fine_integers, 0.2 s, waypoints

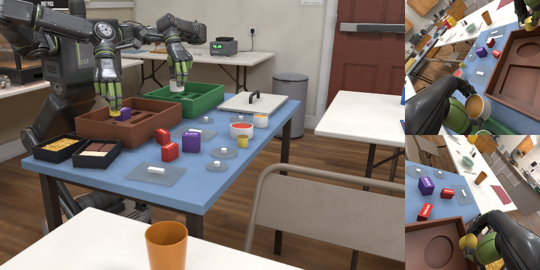R 495 -226 126, 1 -2 -100, 82 -57 1, 24, tips 16 27 125, 24 66 125, 7 67 126, -10 42 56, -22 42 51. L 476 78 145, 2 0 -100, -91 40 -1, 45, tips 15 -15 124, 24 -75 126, 6 -74 125, -10 -42 56, -22 -41 51. Base. Camera 1377 -911 417, -59 74 -34, 78 62 -1
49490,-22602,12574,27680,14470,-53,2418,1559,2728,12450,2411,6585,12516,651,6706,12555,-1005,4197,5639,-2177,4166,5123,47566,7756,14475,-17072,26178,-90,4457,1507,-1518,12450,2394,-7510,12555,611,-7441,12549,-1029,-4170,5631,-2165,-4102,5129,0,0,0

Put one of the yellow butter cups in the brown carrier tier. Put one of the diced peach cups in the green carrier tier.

46405,-20347,9821,26686,16357,-143,1010,1667,4765,11843,2276,5779,12294,592,5685,12168,-972,4145,5697,-2073,3996,5269,42823,7673,13738,-16780,26521,12,3000,1628,-3698,12062,2268,-6360,12361,611,-6296,12248,-1033,-4273,5579,-2120,-4100,5119,40,16,-6
